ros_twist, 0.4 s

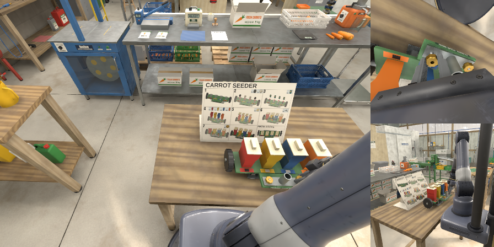R 283 -275 97, 17 17 -97, -66 75 1, 24. Base. Camera 18 155 716, 65 2 -76, 4 -100 0

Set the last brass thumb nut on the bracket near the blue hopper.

twist: {linear: {x: 0.000, y: 0.000, z: -0.026}, angular: {x: -0.02, y: 0.00, z: -0.04}}
gripper: {position: 0.001}
cmd_vel: {linear: {x: 0.000, y: 0.000}, angular: {z: 0.000}}
